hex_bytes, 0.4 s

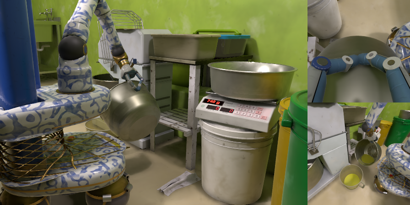R -83 289 1308, 44 71 -55, -90 35 -27, 0, tips 0 -7 141, 6 2 142, -8 4 147. Camera 769, 0 26 96, 100 -1 0

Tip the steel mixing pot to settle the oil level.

6A9859AC7800800800EB9800800800800800800800800800
